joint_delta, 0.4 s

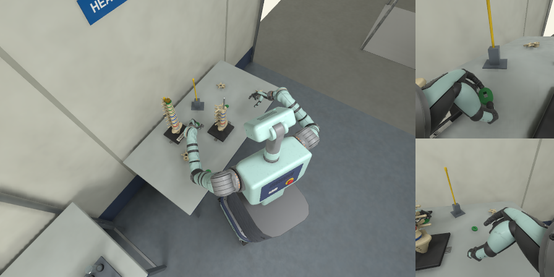R joints 20 46 5 112 90 -73 58, 527 -258 878, 7 71 -70, 100 -7 3, 41, tips 13 3 105, 13 75 105, 6 37 62. L joints 39 19 -12 80 50 -60 51, 636 119 732, 8 -57 -82, -99 -11 -3, 20, tips 14 -16 91, 14 -61 92, 5 -37 55. Torso joints 178. Base. Camera -133 397 2056, 42 -19 -89, -47 -88 -4

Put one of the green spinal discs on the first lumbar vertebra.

Rt500500500i500500500m500500499 L523550513647619393486485t500494499i501507497m500499498 B500500500
